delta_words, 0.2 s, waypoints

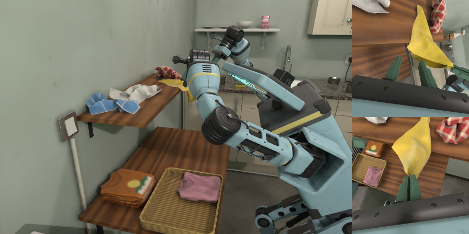R 176 230 1282, -60 79 -14, -23 0 97, 4. L 55 262 1111, -16 60 78, 57 -59 57, 40. Base. Camera 1491, 0 37 93, 100 1 0

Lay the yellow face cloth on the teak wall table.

R right 2 away 1 cw 1 close 2 L right 2 down 7 away 3 tipaway 6 ccw 2 tipright 5 B500501500
